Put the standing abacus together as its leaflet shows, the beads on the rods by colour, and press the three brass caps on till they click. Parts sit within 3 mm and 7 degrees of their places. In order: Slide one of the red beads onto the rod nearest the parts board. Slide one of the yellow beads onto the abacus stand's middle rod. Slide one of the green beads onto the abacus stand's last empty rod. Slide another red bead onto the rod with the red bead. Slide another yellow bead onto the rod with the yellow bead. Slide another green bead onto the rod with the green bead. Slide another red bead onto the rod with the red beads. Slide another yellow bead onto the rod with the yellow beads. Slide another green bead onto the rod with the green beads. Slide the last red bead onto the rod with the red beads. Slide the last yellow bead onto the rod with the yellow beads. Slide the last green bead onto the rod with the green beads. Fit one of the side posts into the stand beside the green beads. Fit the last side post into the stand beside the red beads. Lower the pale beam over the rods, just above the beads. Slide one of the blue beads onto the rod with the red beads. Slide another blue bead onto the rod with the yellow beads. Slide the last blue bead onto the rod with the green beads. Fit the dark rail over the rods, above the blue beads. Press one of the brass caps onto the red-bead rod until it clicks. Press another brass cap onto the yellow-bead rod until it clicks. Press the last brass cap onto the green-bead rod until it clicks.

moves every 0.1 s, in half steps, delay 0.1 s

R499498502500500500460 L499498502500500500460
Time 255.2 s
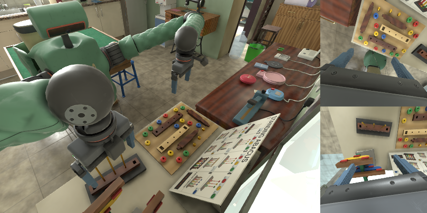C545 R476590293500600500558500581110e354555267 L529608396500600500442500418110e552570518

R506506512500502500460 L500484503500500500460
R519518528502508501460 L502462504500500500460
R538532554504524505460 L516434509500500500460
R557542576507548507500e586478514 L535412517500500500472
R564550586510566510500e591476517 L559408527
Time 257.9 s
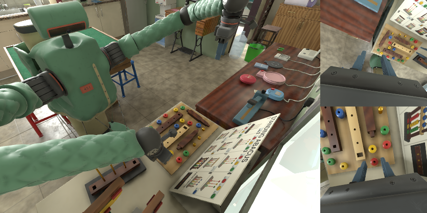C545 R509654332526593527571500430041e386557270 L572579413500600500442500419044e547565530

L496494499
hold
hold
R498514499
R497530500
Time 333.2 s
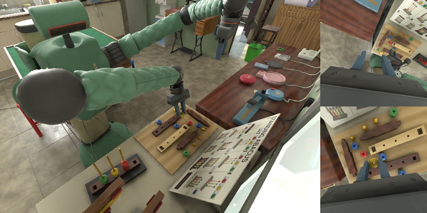C545 R530642383522593469419500442027e440545306 L571579413500600500442500419044e547564530

R419420421e399468439
R415428419e394476436
R411436414e387488431
R409442410e383496433
R408452409e379506435
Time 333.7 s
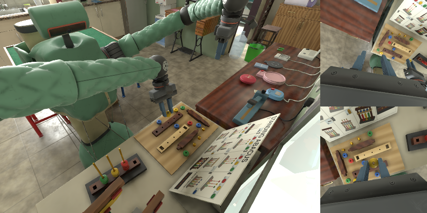C545 R511624365522593470419500442027e416538293 L571579413500600500442500419044e547564530

R405456409e377512438
R403460408e372518442
R404464406e370528446
R404470406e367538449
R401474404e362548453
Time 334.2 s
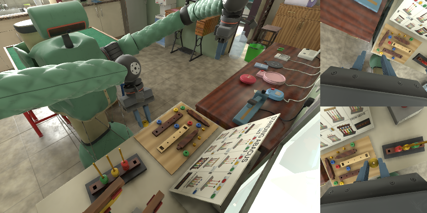C545 R485613339522593470419500442027e373543275 L571579413500600500442500419044e547565530

R403482405e365554459
R403488405e366564465
R417502420e389562474
R433514436e416558480
R460522463e456540486
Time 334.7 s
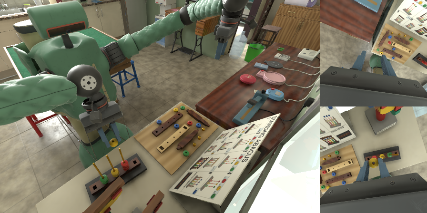C545 R464610318522593470419500442027e345555268 L571579413500600500442500419044e547565530

R486522485e489518492
R498514499e508508496
hold
hold
hold
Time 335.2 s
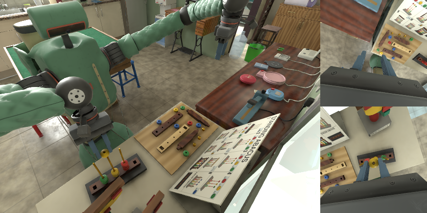C545 R459615313521593469419500442027e338560266 L571579413500600500442500419044e547565530

hold
hold
R500498503
hold
hold
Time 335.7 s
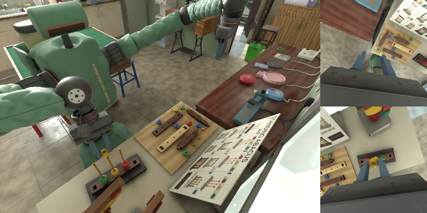C545 R459615313522593469419500442027e338560266 L571579413500600500442500419044e547565530

hold
R499508502
R500520503
R499526502
R499528502
R496538502
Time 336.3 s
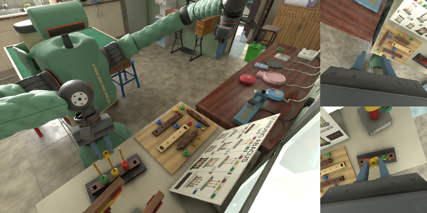C545 R459618313522593469419500442027e339561266 L571579413500600500442500419044e547565530

R499554502e512516489
R499572502e518522488
R499584502e523532484
R499590502e526536484
R499578502e524530487
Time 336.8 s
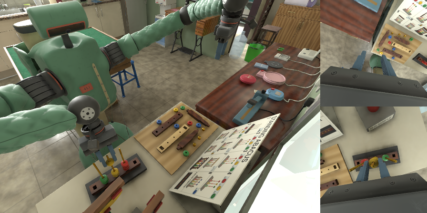C545 R459637313521593469419499442027e343568262 L571579413500600500442500419044e547565530

R499558502e521522490
R499538502e516518491
R497518500e511510495
hold
hold
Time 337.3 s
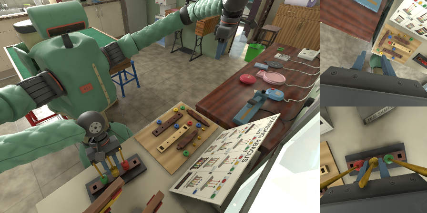C545 R459648313521593469419500442027e345572261 L571579413500600500442500419044e547565530

R499496502
R499496502500500500510
hold
hold
hold
R499494502
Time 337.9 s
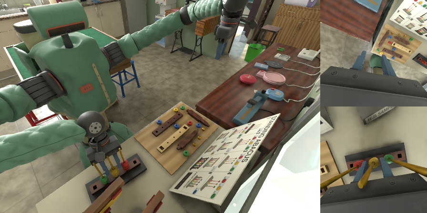C545 R459648313522593469419500442037e345572261 L571579413500600500442500419044e547565530

R499474502
R499448502
R497414500e488470511
R497388500e484460516
R499378502e486456517
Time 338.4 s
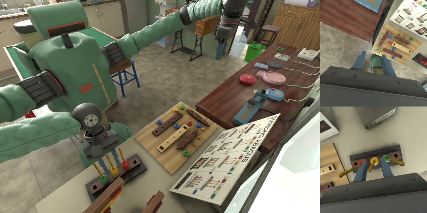C545 R459633313522593469419500442037e341566263 L571579413500600500442500419044e547565530

R502386504e499460516
R519414508e522460513
R543446515e554460511
R578474525e594454512
R604492536e626454515
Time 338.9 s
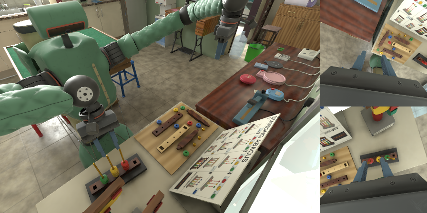C545 R468614316522593469419500442037e349555267 L571579413500600500442500419044e547565530

R619508542e643460519
R619518542e643474522
R618528541e643484526
R615534541e640496527
R612542539e636506529
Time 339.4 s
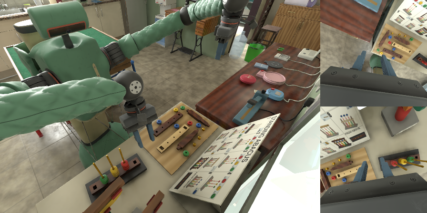C545 R496618325521593469419499442037e376548273 L571579413500600500442500419044e547565530

R611548536e632514531
R605556534e626524532
R602566535e624534533
R595580532e616544533
R582588526e604552529
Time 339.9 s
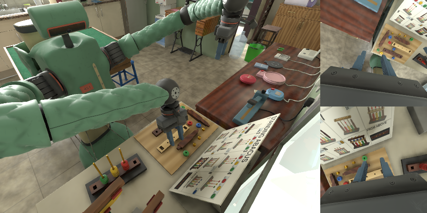C545 R524633335521593469419499442037e408550281 L571579413500600500442500419044e547564530

R556586517e581556517
R532576510e558550508
R512560504e538538505
R502536501
R497516500
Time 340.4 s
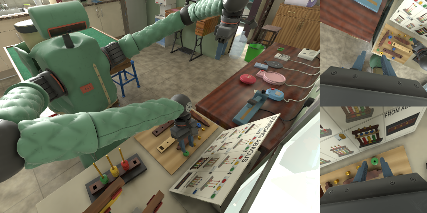C545 R535652339521593469419499442037e425559286 L571579413500600500442500419044e547564530

hold
hold
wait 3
R497498498
R495498497
hold
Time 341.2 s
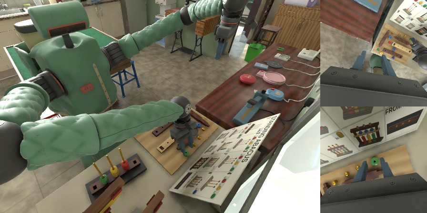C545 R535654339521593469419500442037e426561285 L571579413500600500442500419044e547564530

hold
R497496500
hold
R497504500500500500504
R498520503
R498530503
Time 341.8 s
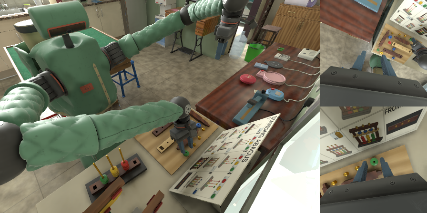C545 R535656339521593469419499442041e426562285 L571579413500600500442500419044e547564530

R497530500
R497526500
R497524500
R497518500
hold
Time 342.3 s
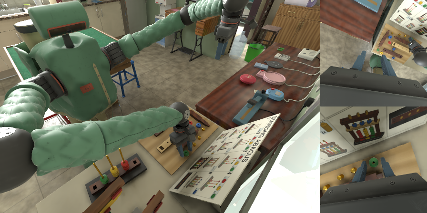C545 R535663339521593469419499442041e428566285 L571579413500600500442500419044e547564530

hold
hold
hold
R498496499501500498460
hold
hold
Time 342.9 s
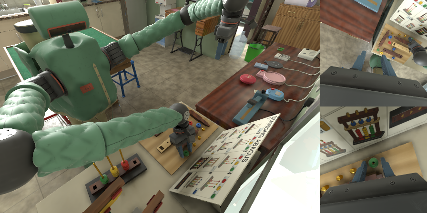C545 R535663339522593470419500442041e428566285 L571579413500600500442500419044e547564530

R497498500
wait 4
R497494500
R497486500
R496466499
R496442499e494474508
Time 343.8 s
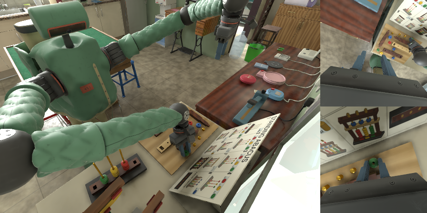C545 R535662339522593470419500442026e427565284 L571579413500600500442500419044e547564530

R483414493e478462504
R463392486
R438390476
R419394470
R402408463499500502500e403466471
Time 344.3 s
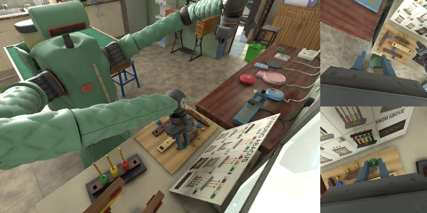C545 R528641337522593470419501442026e416555283 L571579413500600500442500419044e547564530

R394416460e394472470
R388428458e388482468
R384436456e382496466
R381444454e376504467
R381452454e376512472
